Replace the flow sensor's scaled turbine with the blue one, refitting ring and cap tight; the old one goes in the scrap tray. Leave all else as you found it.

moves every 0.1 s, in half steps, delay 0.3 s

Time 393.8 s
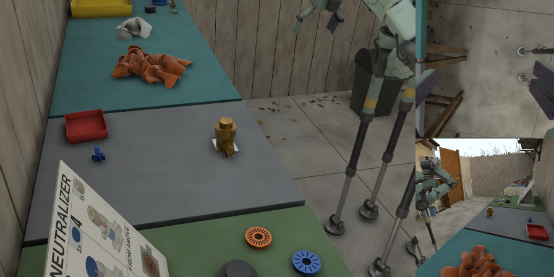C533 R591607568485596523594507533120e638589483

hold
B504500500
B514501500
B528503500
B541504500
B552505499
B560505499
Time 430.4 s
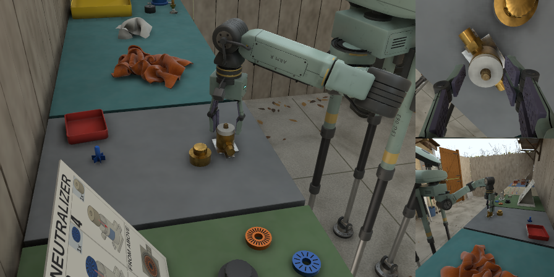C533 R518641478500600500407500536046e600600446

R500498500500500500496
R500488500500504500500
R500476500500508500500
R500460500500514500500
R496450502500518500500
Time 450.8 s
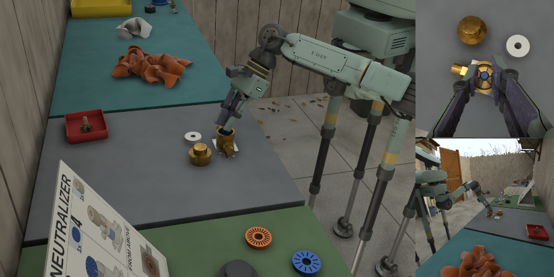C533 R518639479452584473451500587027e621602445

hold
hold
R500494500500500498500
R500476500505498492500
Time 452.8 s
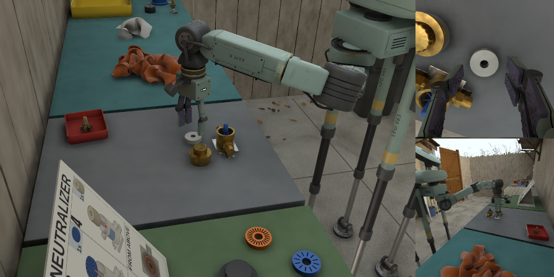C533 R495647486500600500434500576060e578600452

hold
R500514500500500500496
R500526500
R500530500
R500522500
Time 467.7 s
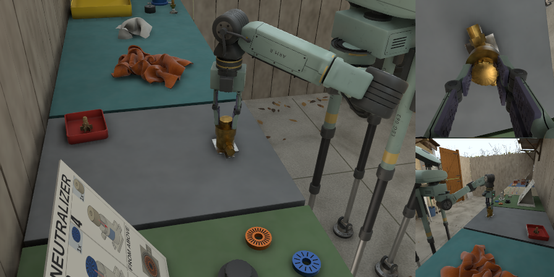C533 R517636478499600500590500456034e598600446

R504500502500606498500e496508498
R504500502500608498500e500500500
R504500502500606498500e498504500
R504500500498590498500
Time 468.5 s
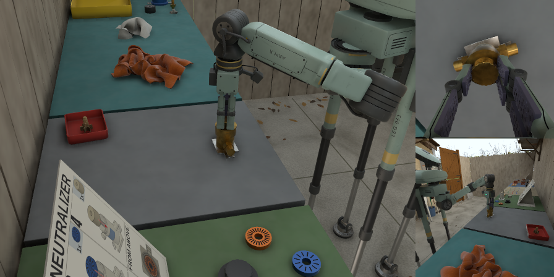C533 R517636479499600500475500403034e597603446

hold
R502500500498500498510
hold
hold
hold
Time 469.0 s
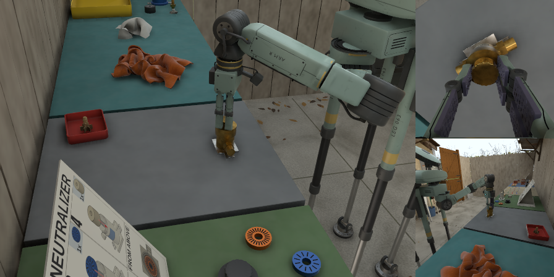C533 R517636479499600500472500404034e597603445

hold
hold
R500500500500484500500
R500500500500460500500
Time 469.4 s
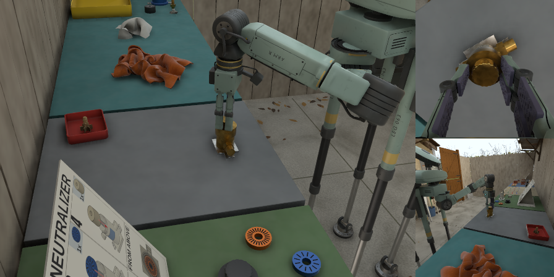C533 R518636479500600500472500404044e597603446

R500500500500432500500
R500500500500410500500e517462510
R500500500502396502500
R502500500500394502500
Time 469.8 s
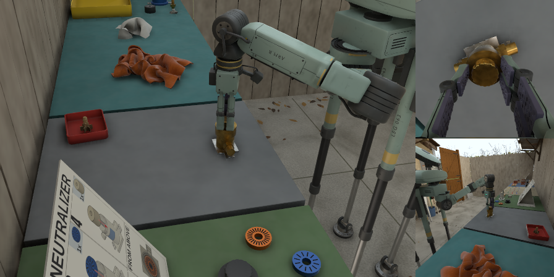C533 R518636479500600499498499400044e598601446

R500500500500392500500
R500500500500392500500e507482507
R500498500502390500500
R500500500502390500500e504502498
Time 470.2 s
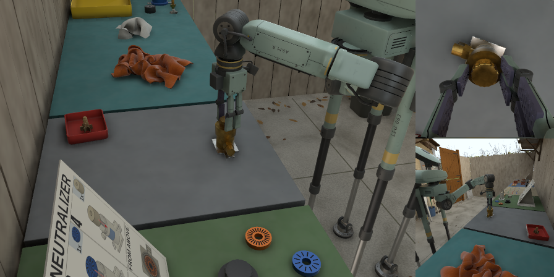C533 R518636479500600499574500433044e601592449

R500500500500392500500e498506498
R500500500500392500500e498508496
R500500500500390500500e500500500
R500500500500392500500e500500500
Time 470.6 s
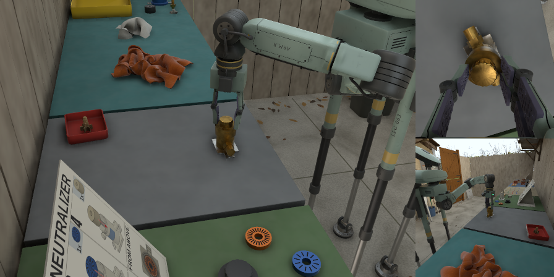C533 R518636479500600500600500505044e602591449

R500500500500392500500e502496502
R500500500500390500500e502496502
R500500500500392500500e498506498
R500500500500394500500e500500500
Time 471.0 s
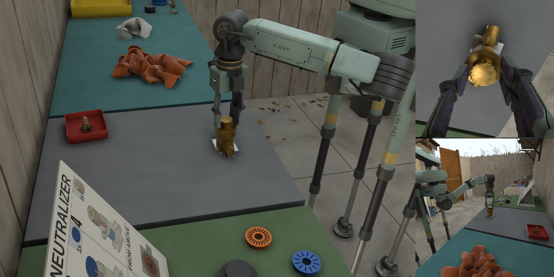C533 R518636479500600500575500567044e602591449

R500500500500392500500e500502498
R500500500500390500500e502494502
R500500500500392500500e500500500
R500500500500392500500e504498500
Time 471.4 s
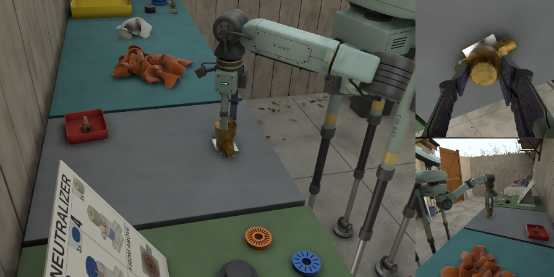C533 R518636479500600500506500600044e602591449

R500500500500394500500e498506498
R500500500500392500500e500496502
R500500500500392500500e498502500
R500500500500390500500e498504498
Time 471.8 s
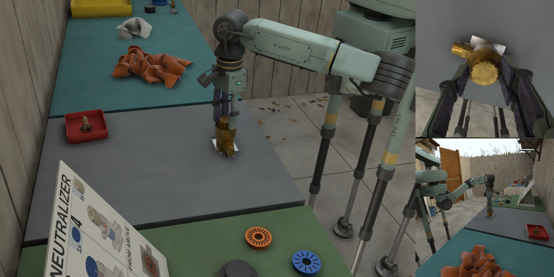C533 R518636479500600500434500575044e602591449

R500500502500392500500e498504498
R500500500500390500500e500498500
R500500500500392500500e504498500
R500500500500394500500
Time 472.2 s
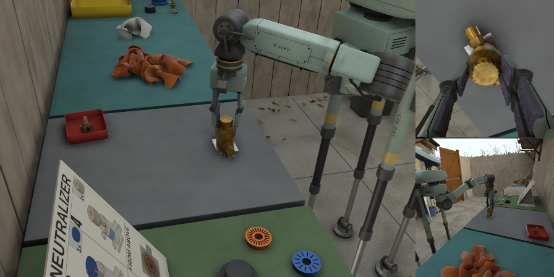C533 R518636479500600500400500507044e602591449

R500500500500400500500e510468515
R500498500500416500500e505486507
R500500500500444500500e498508496
R500500500500472500500
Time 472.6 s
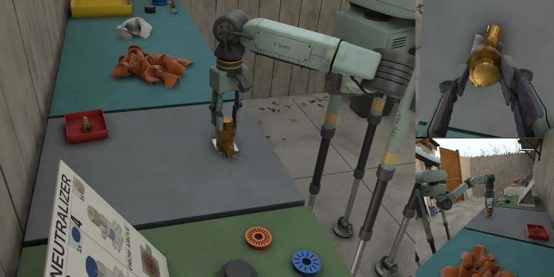C533 R518636479500600500423500436044e603588451

R500500500
hold
hold
R500500500500502500460
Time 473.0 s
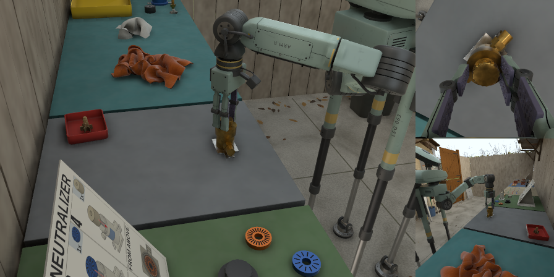C533 R518636479500600500442500418044e603588451

R500500500500500500460
R500500500500500500460
R500500500500500500461
hold
hold
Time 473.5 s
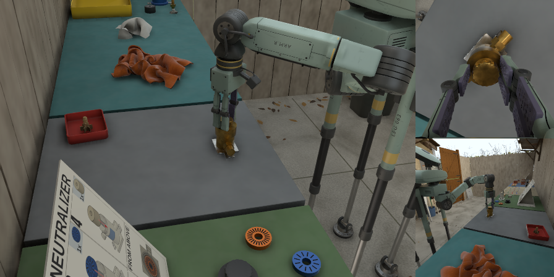C533 R518636479500600500442500418036e603588451

hold
hold
R500500502500516500500
R500500502500540500500
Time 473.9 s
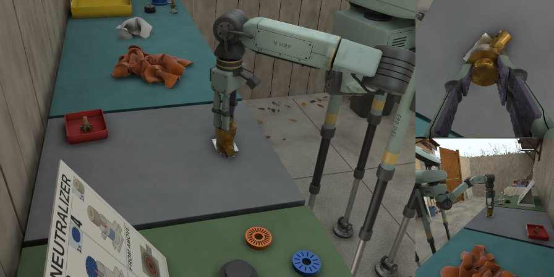C533 R518636479500600500442500419034e603588451

R500500502500570500500e488536485
R500500502500592500500
R502500502500604500500
R502500502500608500500
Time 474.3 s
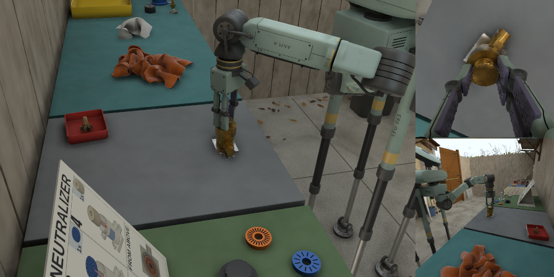C533 R518636479500600500428499431034e602592449

R502500502500610500500e491522493
R502500502500610498500e492516495
R502500502500610498500e500498500
R502500502500610498500e498500500
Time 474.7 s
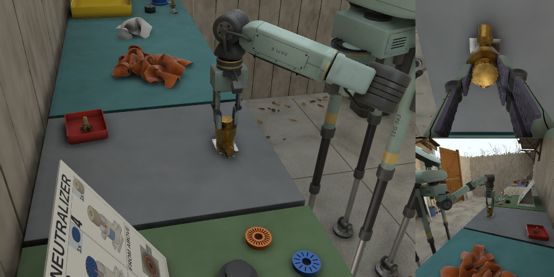C533 R518636478499600500400499497034e599599447

R502500502500610498500e498502500
R502500502500610498500e498502500
R502500502500610498500e500496502
R502500502498608500500e500500500
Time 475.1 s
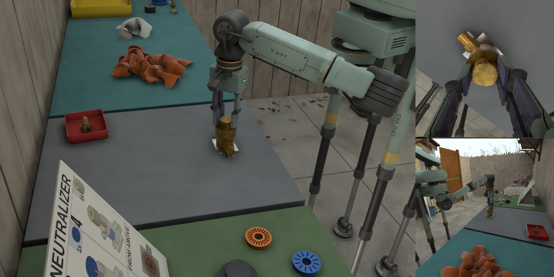C533 R518636478499600500427500568034e599600446

R502500502498610500500e500500500
R504500502498610498500e500494502
R504500502498610498500e500494502
R504500502498610500500e500496502
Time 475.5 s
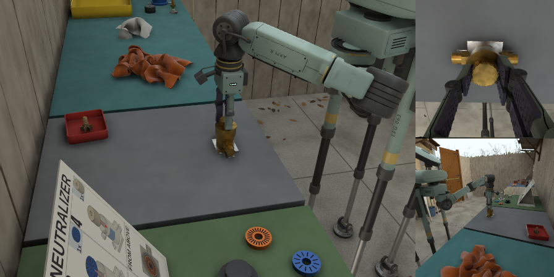C533 R517636478499600500496500600034e599600446

R504500502500610500500e496508498
R504500502500608500500e500500500
R504500502500610500500e498502500
R504500500498610500500e502494502
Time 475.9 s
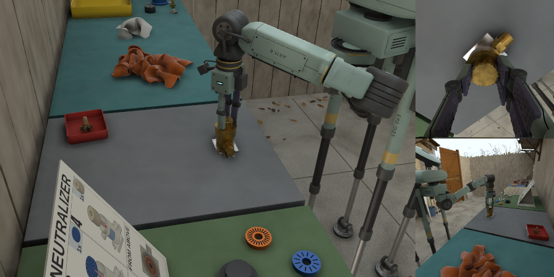C533 R517636479499600500567500574034e598600446

R502500500498612500500e500502500
R502500500500608500500e504494502
R502500500500610498500e500500500
R502500500500610500500e500494502
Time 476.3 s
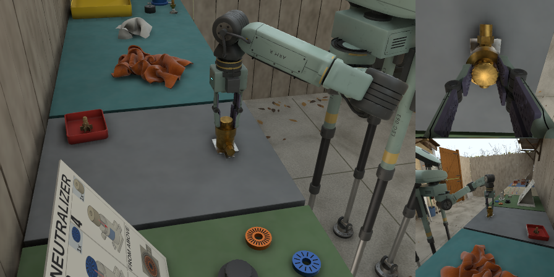C533 R517636479500600500600500505034e598600446

R502500500500608500500
R502500500498610500500e500500500
R502500500498608500500e500500500
R502500500498608500500
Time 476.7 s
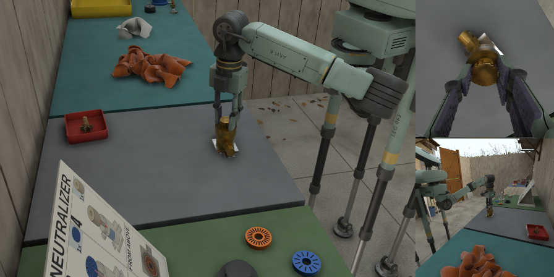C533 R518636479499600500574501433034e598600446

R502500500498602498500e494510497
R502500500498584498500e500494502
R502500500498556500500
R502500500498526500500
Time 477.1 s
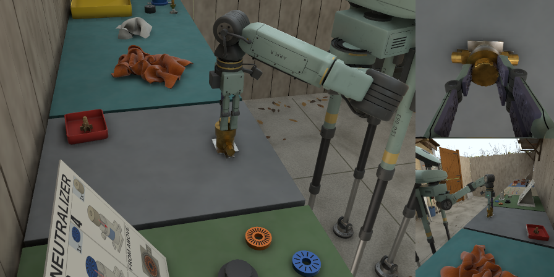C533 R518636479499600500506500400034e598602446

hold
hold
R500500500500500500500
hold
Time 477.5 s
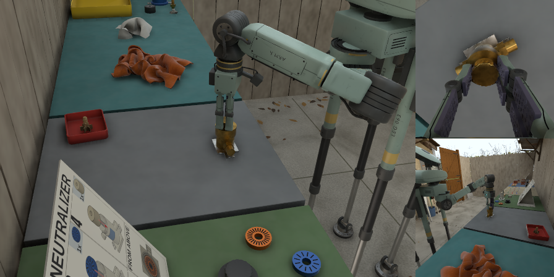C533 R518636479500600500472500404034e598602446

hold
hold
R500500500500500500510
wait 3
R500500500500498500500
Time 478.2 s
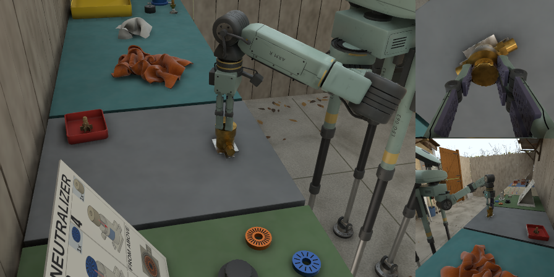C533 R518637479500600501471500404038e598602446

R500500500498476500500
R502500500498450500500
R502500502500424500500
R500500500500406500500e517462512
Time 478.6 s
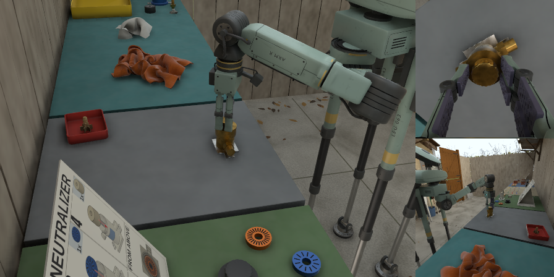C533 R518637479500600500474500404044e598602446

R498500500500394500500
R500498500500392500500
R500500500502394500500e508484505
R500500498500394502500e506490503
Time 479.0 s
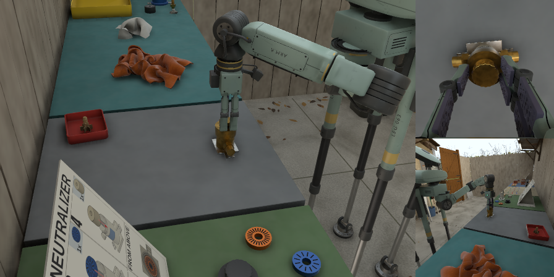C533 R518637479500600499531499405044e601594448

R500500500500394502500e502502498
R500500500500392500500e504494502
R500500500502390500500e498504500
R500500500500392500500e498506498
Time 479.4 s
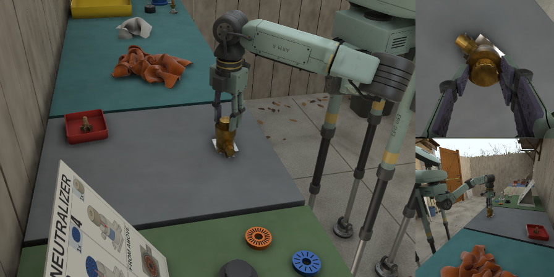C533 R518636479500600499593500462044e602591449

R500500502500394500500e498504498
R500500500500394500500e502496502
R500500500500392500500e502498500
R500500500500392500500e502498500
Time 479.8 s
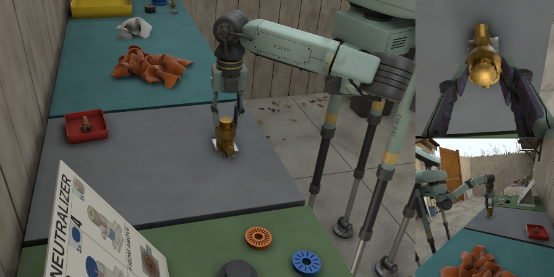C533 R518636479500600500595500531044e602592449

R500500500500394500500e502498500
R500500500500392500500e500506498
R500500500500392500500e502500500
R500500500500390500500e500502498
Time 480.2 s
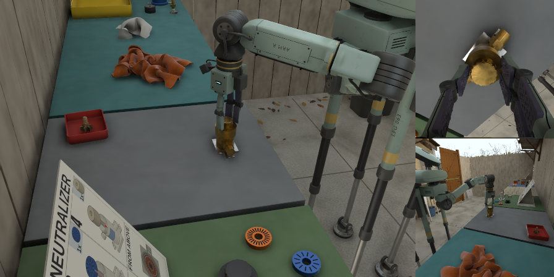C533 R518637479500600500546500589044e602591449

R500500500500394500500e502498500
R500500500500394500500e498506498
R500500500500392500500e502496502
R500500500500392500500e500502498
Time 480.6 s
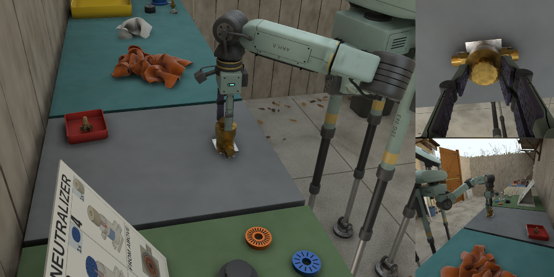C533 R518636479500600500470500595044e602591449

R500500500500392500500e504494502
R500500500500392500500e500502500
R500500500500392500500e500504498
R500500502500392500500e498504498
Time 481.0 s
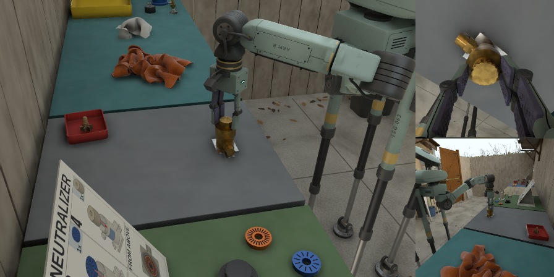C533 R518636479500600500412500547044e602591449

R500500500500390500500
R500500500500394500500e504490504
R500498500500404500500e502496502
R500500500500422500500
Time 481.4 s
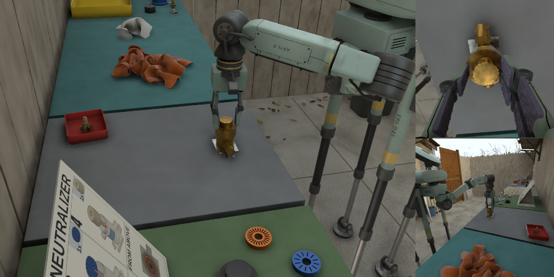C533 R518637479500600500407500463044e602590450

R500500500500452500500
R500500500
hold
R500500498500500500500
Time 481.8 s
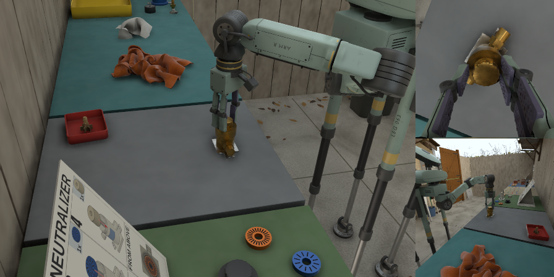C533 R518636479500600500440500420044e603588451

R500500500500500500460
R500500500500500500460
R500500500500500500460
R500500500500500500461
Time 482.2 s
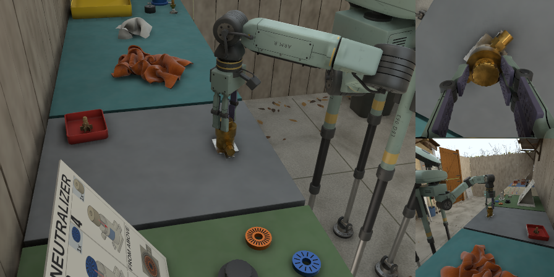C533 R518636479500600500443500418044e603588451

hold
hold
hold
hold
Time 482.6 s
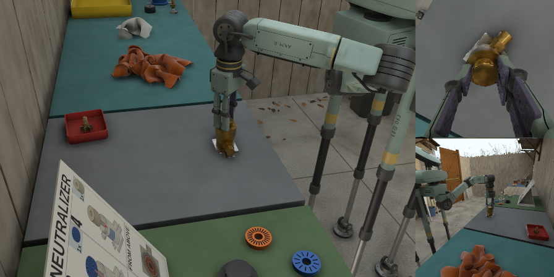C533 R518637479500600500443500418034e603588451

R502500502500502500500
R502500502500522500500
R502500502500550500500
R502500502500576500500e488536483
